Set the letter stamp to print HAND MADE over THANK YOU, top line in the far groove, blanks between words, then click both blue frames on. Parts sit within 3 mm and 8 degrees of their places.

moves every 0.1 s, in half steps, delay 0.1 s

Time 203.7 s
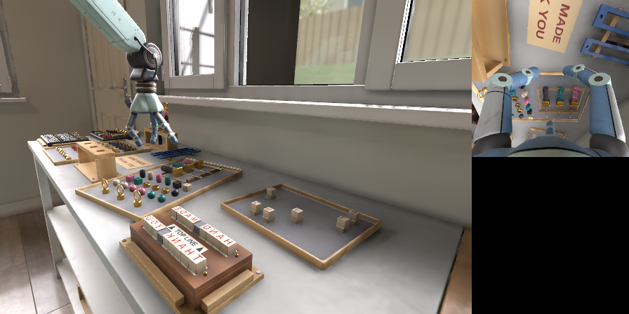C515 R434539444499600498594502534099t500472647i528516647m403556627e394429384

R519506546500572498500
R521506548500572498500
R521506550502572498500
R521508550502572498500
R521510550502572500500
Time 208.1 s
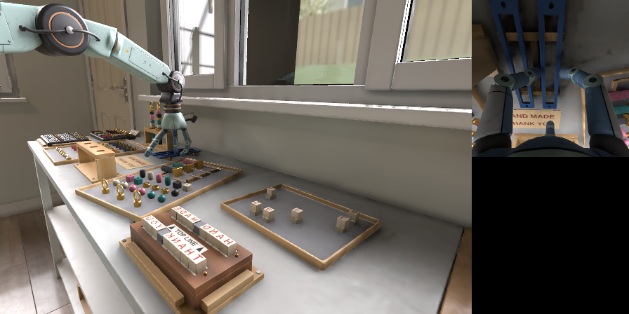C515 R447555474503600504525503403091t500475647i520512647m403556627e400468401

Rt500506498i494494497
Rt500506498i495493497
Ri495492496
hold
hold
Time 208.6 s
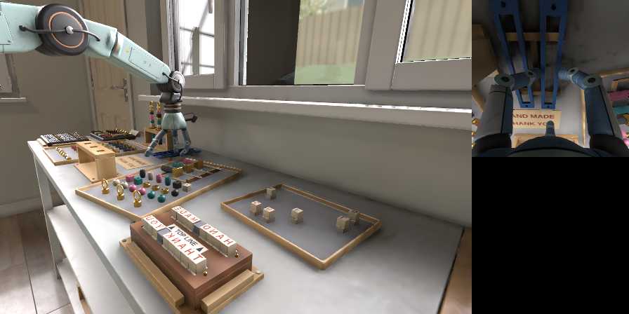C515 R447555474503600504525503403090t500475646i519512647m403556627e400468401

R502484496498498500500
R505466486498492500500
R512460459498480502500
R521464430496468504500
R530470407495460506500
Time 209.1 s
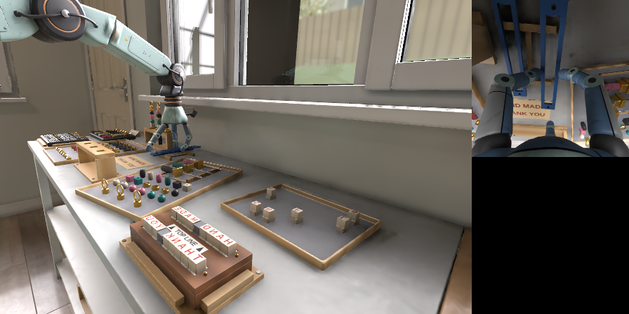C515 R449548468502600503536502407090t500475647i519512646m403556627e401461398

R535474391495456508500
R536480385495460508500
R536484385495464508500
R536486381495464508500
R536488383497468506500
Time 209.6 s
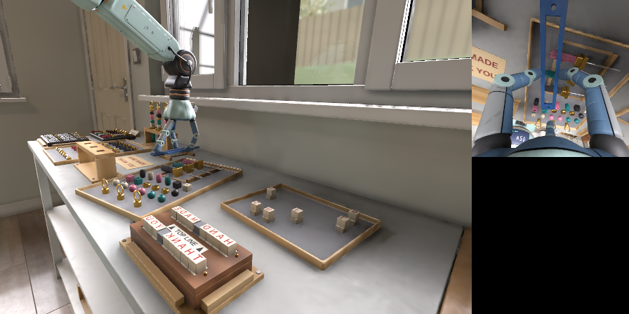C515 R458542438496600499568502426090t500475647i519512646m403556627e407442384

R536490383497470506500
R536492385497470506500
R536494383497470506500
R536494383497470508500
R536494385497470508500
